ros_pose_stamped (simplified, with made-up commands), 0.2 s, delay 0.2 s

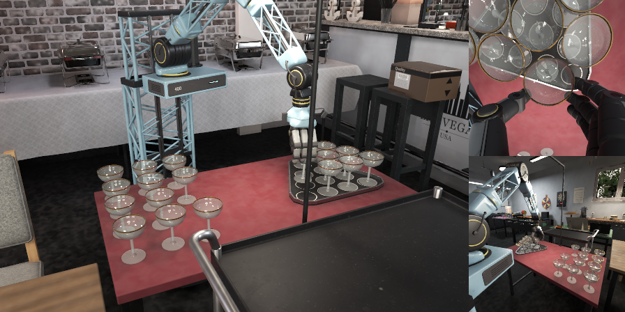R 788 49 146, 0 0 -100, 85 -52 0, 63, tips 0 -42 176, 30 53 178, 0 45 178, -30 54 178. Base. Camera 1633 -997 689, -70 61 -39, 66 75 -1
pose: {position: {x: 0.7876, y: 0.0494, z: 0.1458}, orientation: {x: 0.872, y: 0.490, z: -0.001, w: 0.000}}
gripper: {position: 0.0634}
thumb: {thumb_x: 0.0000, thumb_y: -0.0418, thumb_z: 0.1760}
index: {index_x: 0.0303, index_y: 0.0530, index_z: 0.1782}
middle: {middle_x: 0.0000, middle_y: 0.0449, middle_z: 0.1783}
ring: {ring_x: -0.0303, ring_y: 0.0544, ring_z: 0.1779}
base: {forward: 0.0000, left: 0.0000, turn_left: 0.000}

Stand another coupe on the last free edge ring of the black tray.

pose: {position: {x: 0.7883, y: 0.0510, z: 0.1381}, orientation: {x: 0.872, y: 0.490, z: 0.002, w: -0.001}}
gripper: {position: 0.0487}
thumb: {thumb_x: 0.0000, thumb_y: -0.0344, thumb_z: 0.1749}
index: {index_x: 0.0303, index_y: 0.0469, index_z: 0.1780}
middle: {middle_x: 0.0000, middle_y: 0.0410, middle_z: 0.1780}
ring: {ring_x: -0.0303, ring_y: 0.0541, ring_z: 0.1780}
